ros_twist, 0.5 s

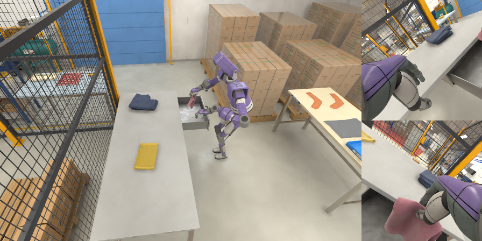R 437 -141 972, 26 0 -97, 97 1 26, 5, tips 15 38 123, 18 59 125, 4 58 125, -13 54 123. L 415 220 972, 24 -9 -97, -91 33 -26, 42, tips 15 -18 124, 21 -76 126, 4 -76 126, -13 -76 122. Base. Camera 767 1650 2262, -8 -73 -68, -99 10 1

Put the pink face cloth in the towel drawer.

right_twist: {linear: {x: 0.000, y: 0.000, z: 0.000}, angular: {x: 0.00, y: 0.00, z: 0.00}}
right_gripper: {position: 0.000}
right_thumb: {thumb_x: 0.000, thumb_y: 0.000, thumb_z: 0.000}
right_index: {index_x: 0.000, index_y: 0.000, index_z: 0.000}
right_middle: {middle_x: 0.000, middle_y: 0.000, middle_z: 0.000}
right_ring: {ring_x: 0.000, ring_y: 0.000, ring_z: 0.000}
left_twist: {linear: {x: 0.000, y: 0.000, z: 0.000}, angular: {x: 0.00, y: 0.00, z: 0.00}}
left_gripper: {position: 0.042}
left_thumb: {thumb_x: 0.000, thumb_y: 0.000, thumb_z: 0.000}
left_index: {index_x: 0.000, index_y: 0.000, index_z: 0.000}
left_middle: {middle_x: 0.000, middle_y: 0.000, middle_z: 0.000}
left_ring: {ring_x: 0.000, ring_y: 0.000, ring_z: 0.000}
cmd_vel: {linear: {x: -0.003, y: -0.140}, angular: {z: -0.003}}
